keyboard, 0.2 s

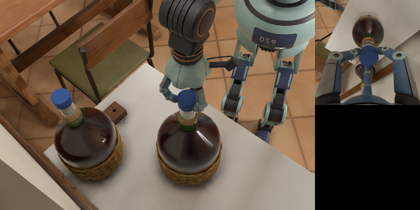R 14 625 421, -1 100 0, -51 0 -86, 39, tips 0 -25 146, 25 14 146, -25 14 146. Base. Camera 980, -8 84 54, 100 9 0

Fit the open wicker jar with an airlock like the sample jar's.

> f4 x15
